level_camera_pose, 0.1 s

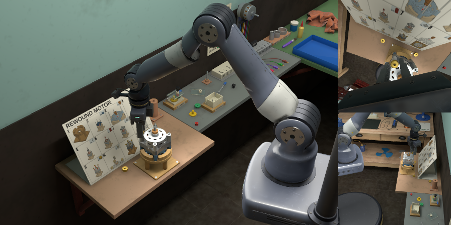R -106 1031 1215, 0 100 0, 9 0 100, 27. Base. Camera 1189, -1 62 79, 100 1 0
R474758554500600500509500600027 B500500500

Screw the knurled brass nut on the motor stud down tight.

R473758554500600500463500593027
